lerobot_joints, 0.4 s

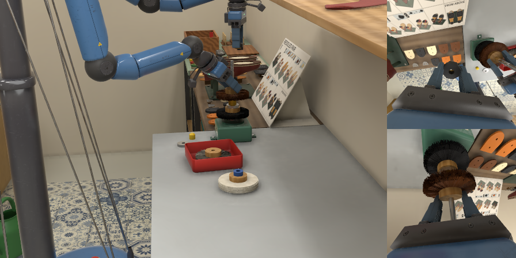R joints -14 3 96 -1 -55 1, 600 -85 189, 69 17 -71, -24 97 0, 47. L joints -13 49 56 0 -106 160, 680 77 308, 0 0 -100, -54 -84 0, 38. Torso joints 826. Base. Camera -56 -1913 682, 25 91 -32, 96 -28 -4
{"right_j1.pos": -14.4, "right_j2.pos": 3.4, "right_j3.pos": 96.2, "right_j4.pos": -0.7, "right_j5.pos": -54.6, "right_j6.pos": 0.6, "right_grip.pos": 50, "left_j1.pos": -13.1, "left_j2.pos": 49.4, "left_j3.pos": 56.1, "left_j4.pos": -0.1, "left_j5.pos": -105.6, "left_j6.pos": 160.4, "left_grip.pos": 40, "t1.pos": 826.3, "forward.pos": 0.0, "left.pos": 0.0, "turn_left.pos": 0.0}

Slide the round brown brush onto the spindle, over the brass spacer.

{"right_j1.pos": -14.3, "right_j2.pos": 3.5, "right_j3.pos": 95.9, "right_j4.pos": -0.6, "right_j5.pos": -54.4, "right_j6.pos": 0.6, "right_grip.pos": 73, "left_j1.pos": -13.1, "left_j2.pos": 49.5, "left_j3.pos": 56.0, "left_j4.pos": -0.1, "left_j5.pos": -105.5, "left_j6.pos": 160.4, "left_grip.pos": 30, "t1.pos": 826.3, "forward.pos": 0.0, "left.pos": 0.1, "turn_left.pos": 0.0}
